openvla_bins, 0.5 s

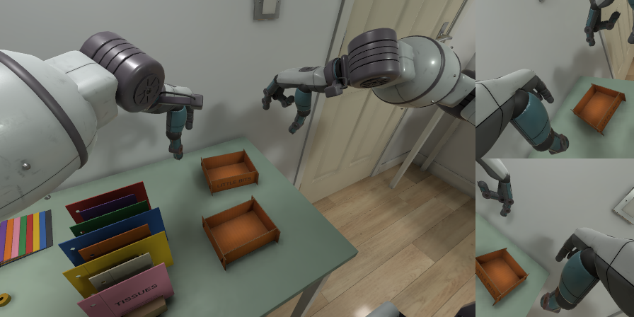R 113 -116 643, -21 61 77, -64 -68 36, 53, tips 22 8 153, 21 108 154, 9 54 93. L -129 -51 571, -2 67 74, -10 74 -67, 53, tips 22 -8 153, 21 -108 154, 8 -55 93. Camera 526, 4 -77 -64

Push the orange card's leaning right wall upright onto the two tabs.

done
